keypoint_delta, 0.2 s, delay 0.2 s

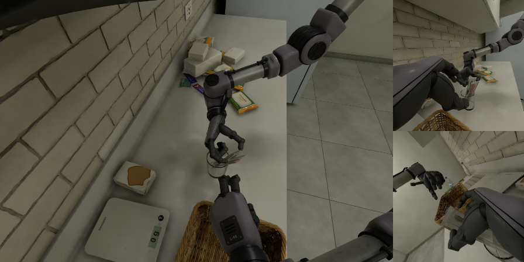R 102 509 318, 63 29 -72, -76 2 -65, 37, tips 15 11 113, 24 82 115, 5 44 72, -11 40 64, -27 38 58. L 96 445 175, 27 71 65, 51 47 -72, 52, tips 15 -13 125, 24 -80 125, 5 -81 126, -11 -40 66, -27 -38 59. Base. Camera 1587, -1 77 63, 100 2 0

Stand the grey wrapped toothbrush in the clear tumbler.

R496498506504501502497501496t500497505i500502503m500500502r500500501l500499501 L500500500502502497498498503t500500500i500500500m500501500r500500500l500500500 B500500500
